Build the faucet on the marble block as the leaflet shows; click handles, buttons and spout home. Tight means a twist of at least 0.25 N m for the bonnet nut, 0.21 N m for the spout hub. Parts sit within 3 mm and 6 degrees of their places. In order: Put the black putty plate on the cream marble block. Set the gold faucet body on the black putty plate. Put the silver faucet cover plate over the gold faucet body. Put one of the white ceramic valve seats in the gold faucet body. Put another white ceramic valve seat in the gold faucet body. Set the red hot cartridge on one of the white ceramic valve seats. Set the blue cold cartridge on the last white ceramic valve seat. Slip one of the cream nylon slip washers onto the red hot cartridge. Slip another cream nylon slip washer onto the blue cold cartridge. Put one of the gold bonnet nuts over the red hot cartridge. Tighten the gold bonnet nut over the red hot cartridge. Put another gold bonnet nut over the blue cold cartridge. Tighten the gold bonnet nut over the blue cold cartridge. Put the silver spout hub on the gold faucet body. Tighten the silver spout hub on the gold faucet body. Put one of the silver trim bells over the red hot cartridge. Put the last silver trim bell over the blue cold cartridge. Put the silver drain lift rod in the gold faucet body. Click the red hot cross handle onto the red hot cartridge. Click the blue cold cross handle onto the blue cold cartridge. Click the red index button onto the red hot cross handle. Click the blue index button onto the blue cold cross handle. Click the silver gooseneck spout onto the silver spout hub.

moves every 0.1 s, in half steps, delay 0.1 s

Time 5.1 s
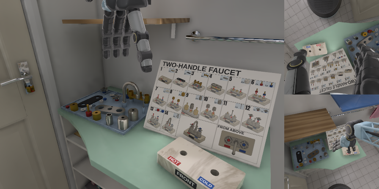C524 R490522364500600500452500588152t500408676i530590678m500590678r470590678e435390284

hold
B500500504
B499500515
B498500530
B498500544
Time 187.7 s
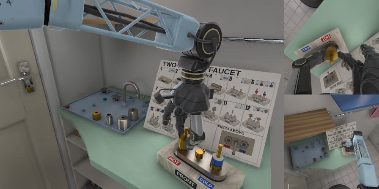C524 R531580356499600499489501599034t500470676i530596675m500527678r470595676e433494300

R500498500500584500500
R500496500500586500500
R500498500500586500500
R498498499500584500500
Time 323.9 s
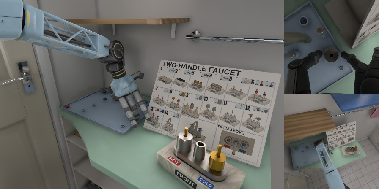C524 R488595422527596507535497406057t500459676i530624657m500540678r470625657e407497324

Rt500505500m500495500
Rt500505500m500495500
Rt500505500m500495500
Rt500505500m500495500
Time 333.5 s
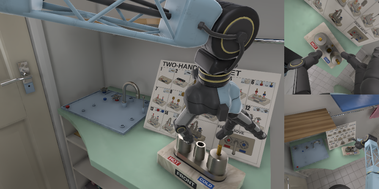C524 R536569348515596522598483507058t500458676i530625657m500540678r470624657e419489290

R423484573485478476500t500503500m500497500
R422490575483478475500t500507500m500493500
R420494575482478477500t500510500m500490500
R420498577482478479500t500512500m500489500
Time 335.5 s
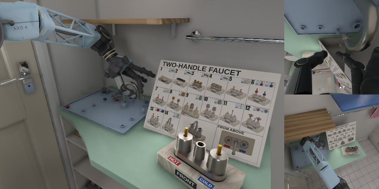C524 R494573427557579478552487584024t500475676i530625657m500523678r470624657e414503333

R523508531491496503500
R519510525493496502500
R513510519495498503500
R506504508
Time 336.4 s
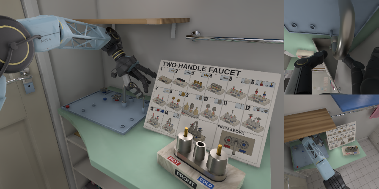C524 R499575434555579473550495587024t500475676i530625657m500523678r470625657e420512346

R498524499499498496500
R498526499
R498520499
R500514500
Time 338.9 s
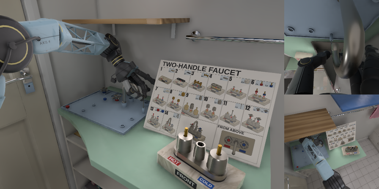C524 R498580434557578474549494587005t500485675i530607670m500513677r470603672e419512346

R500460500i500494503r500493504
R499466497501502498500r500494503
R494476485502502494500i500496502
R487486475503502491500i500495502
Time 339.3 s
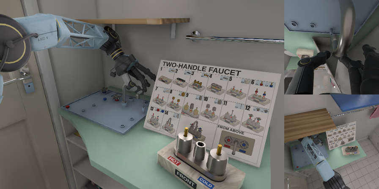C524 R498573434557578474550493587005t500485675i530601673m500513677r470596676e419511345

R479482455505504485500
R470474439508504482500i500496502
R460462425508504484500i500497501
R462460418506504489500
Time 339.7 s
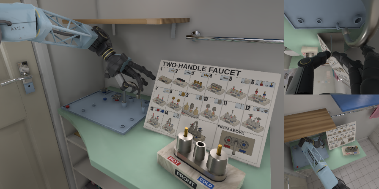C524 R492567421566571476550482585005t500485675i530596676m500513677r470595676e409500330

R477462417504504495500
R494466416503506499500
R520472414501508503500
R542476413501508504500
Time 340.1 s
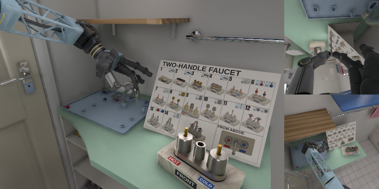C524 R490560405567570476552478583005t500485675i530594676m500513677r470595676e405493316

R560482415500510506500
R570488422500510506500
R580494430498510506500
R585496434496510505500
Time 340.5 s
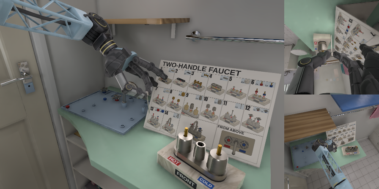C524 R505557385562573471559481578005t500485675i530594676m500513677r470595676e407490305

R588498439496508505500
R589498437498508506500
R587498436498510506500
R585502436496510505500
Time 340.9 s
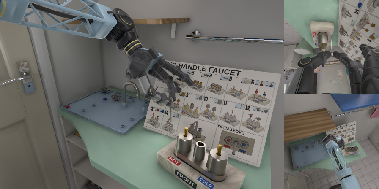C524 R524557371556575466565485575005t500485675i530594676m500513677r470595676e413491306

R577506433494508504500
R566508427494508506500
R551512435494506506500
R537518447494506506500
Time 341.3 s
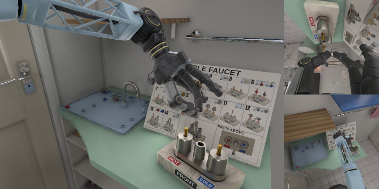C524 R538558358551576460570491571005t500485675i530594676m500513677r470595676e418492308

R521520463494504504500
R511522478495502503500
R503514491
R503506499500500500500
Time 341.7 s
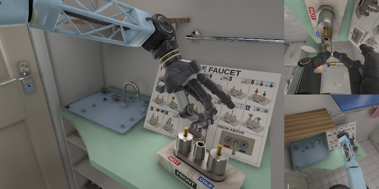C524 R542563351547576455572496570005t500485675i530594676m500513677r470595676e422493309

R500500500
hold
hold
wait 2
R500500500506500502500
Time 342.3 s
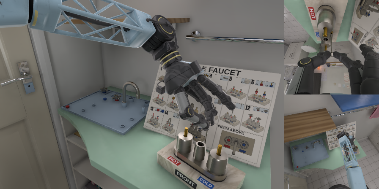C524 R542563351547576456572496570005t500485675i530594676m500513677r470595676e422493308

R502502501509502503500
R501506498508502503500
R500510500
R500510500
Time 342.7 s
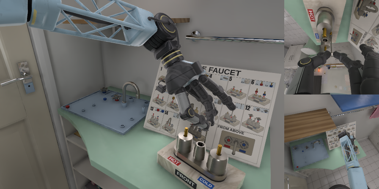C524 R542564351546579459572494569005t500485675i530594676m500513677r470595676e422493307

R500512500
R500500500
hold
hold
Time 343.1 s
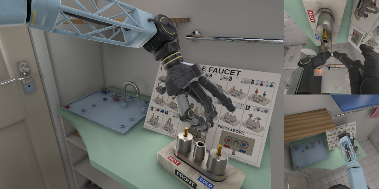C524 R542565351546579459572494569005t500485674i530594676m500513677r470595676e422493307

hold
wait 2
R500498500
hold
R501498498
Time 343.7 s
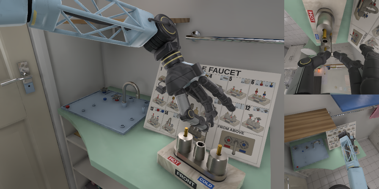C524 R542564351546579459572494569005t500485674i530594676m500513677r470595676e422493307

R501498496
hold
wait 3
R500498500
hold
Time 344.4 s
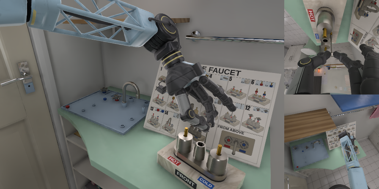C524 R542564350546579459572494569005t500485674i530594676m500513677r470595676e422493307

R501498498
R501500498
R501504498
R500506500
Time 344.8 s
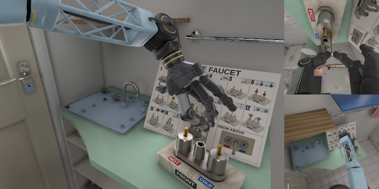C524 R542564350546579459572494569005t500485674i530594676m500513677r470595676e422493307

R500506500
R500508500
R500510500
R500512500
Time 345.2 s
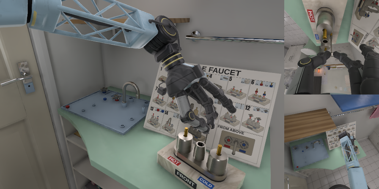C524 R542566350546579459572494569005t500485674i530594676m500513677r470595676e422493307

R499512502
R499512502
R498510499
R498510499
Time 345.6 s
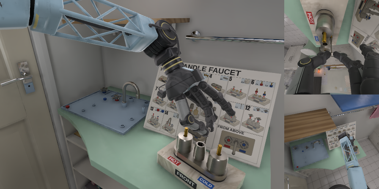C524 R542569350546579459572494569005t500485674i530594676m500513677r470595676e422493308

R500510500
R499512502
R500508500
R500504500
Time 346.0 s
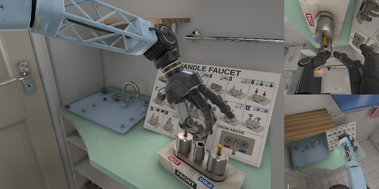C524 R542571351546579459572494569005t500485674i530594676m500513677r470595676e423494308

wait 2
Rt500518492m500470484
Rt500505498m500490497
Rt500499500m500500501
Rm500501500
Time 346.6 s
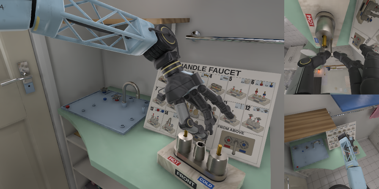C524 R542571350546579459572494569008t500483675i530594676m500514678r470595676e423493308

Rt500500499
Rt500500499m500500499
Rt500497500m500502499
Rt500493501i500511494m500506500r500511494
Rt500491501i500520489m500508500r500517491
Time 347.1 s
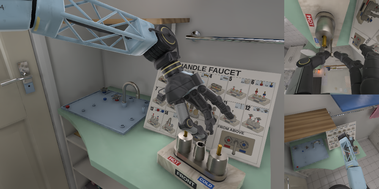C524 R542571350546579459572494569014t500480675i530597675m500518677r470597675e423494308

Rt500494501i500520488m500505501r500517490
Rt500497501i500514491r500516489
Ri500511492r500513490
R500496500i500509493r500510492
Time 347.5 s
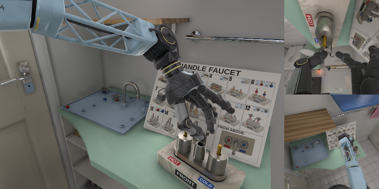C524 R542571350546579459572494569025t500475676i530617663m500523678r470616664e423494308

R498482499
R495468503r500503497
R483470513503502499500
R469478523505502497500t500498500i500501499m500502500
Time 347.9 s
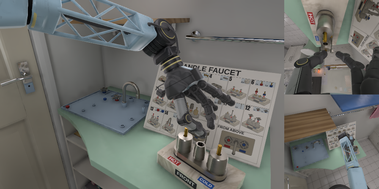C524 R541566352546579460573493568025t500474676i530624658m500523678r470624657e421493307

R451484539506504496500t500496500m500504500
R435490548508506494500
R423496559509506492500
R418498561509506492500
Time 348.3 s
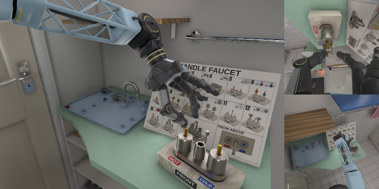C524 R527564362548579463574486565032t500471676i530625657m500527678r470625657e415491305

R417500567511506493500
R418504568511508493500
R419504566510508495500
R422506569510508495500
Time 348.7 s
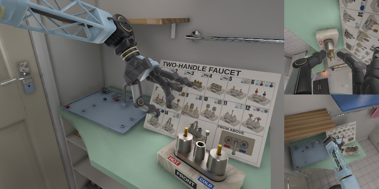C524 R509564376551579466576476560033t500471676i530625657m500527678r470625657e410490306

R423506571510508495500
R425510574510506495500
R427512575510506495500
R431512574512508496500
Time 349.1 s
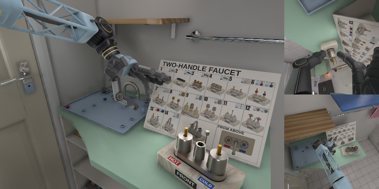C524 R495566390553579469578469554033t500471676i530625657m500527678r470625657e407491310

R437512576511508497500
R439514575509506499500
R442516580509508497500
R442518584511508497500
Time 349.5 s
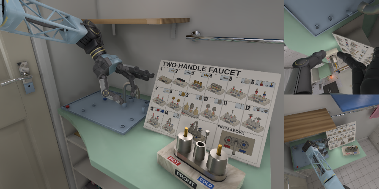C524 R479569409553580473580462546033t500471676i530625657m500527678r470625657e405495321

R446522587511508499500
R450522587510508501500e505532561
R455526590512510502500e510536565
R461528590514512503500e514540566
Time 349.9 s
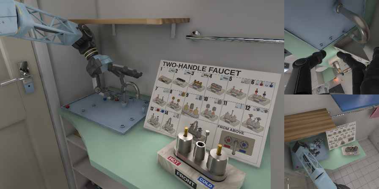C524 R468574428551582475583459537033t500471676i530625657m500527678r470625657e405502335

R465530594515512505500e515546568
R471532594514512509500e513550570
R478534592517514512500e515554570
R485536588518518515500e520556566
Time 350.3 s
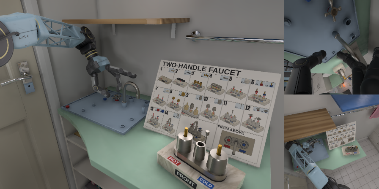C524 R461580449544587480589461523033t500471676i530625657m500527678r470625657e408513350

R495536578521520520500e530554556
R503532566522520522500e537546542
R511522550522520524500
R512514540520520523500
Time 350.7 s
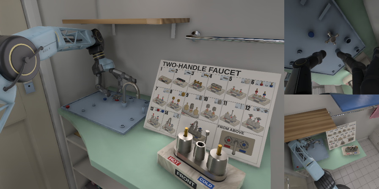C524 R460587464527595487596473504033t500471676i530625657m500527678r470625657e415524361

R514506528518518523500
R513500519516516520500
R511496512513512517500
R509498509511510516500
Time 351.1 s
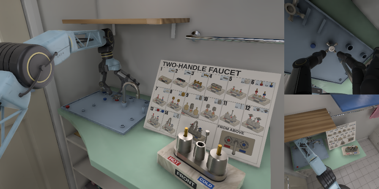C524 R462588469512599495599488490033t500471676i530625657m500527678r470625657e422528362

R508502507508508513500
R508504503506506508500
R501504503
R502500501502502501500
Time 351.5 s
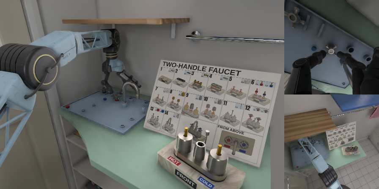C524 R463589471505600499599495485033t500471676i530625657m500527678r470625657e425528361

hold
hold
hold
R501510498
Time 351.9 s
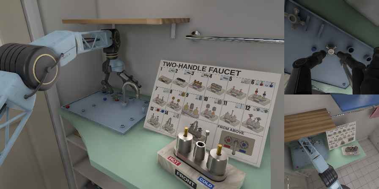C524 R463589471505600500599495484033t500471676i530625657m500527678r470625657e426528361

R501522496502498501500
R501526498
R501520498
R500514500
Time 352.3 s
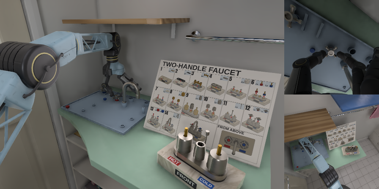C524 R463594470505600500599495485033t500471676i530625657m500527678r470625657e426527360

R500508500
R500504500
hold
hold
